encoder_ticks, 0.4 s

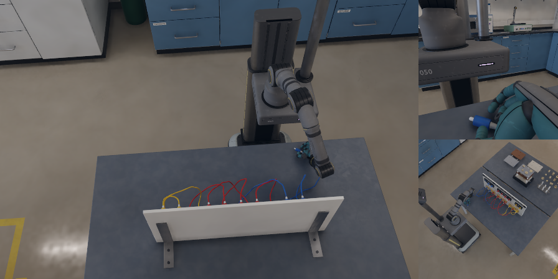R joints -6 58 15 83 -3 97 -107, 336 70 11, -42 -60 -68, -82 57 0, 14, tips 14 21 90, 14 58 91, 5 36 62. Torso joints 571. Base. Camera 1249 -345 1574, -54 0 -84, 5 100 -3
1985,2713,2215,2987,2009,3150,828,14,14,21,90,14,58,91,5,36,62,571,0,0,2048

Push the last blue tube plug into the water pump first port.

1984,2732,2212,2979,2005,3139,826,14,14,20,90,14,59,91,5,36,62,571,0,0,2048
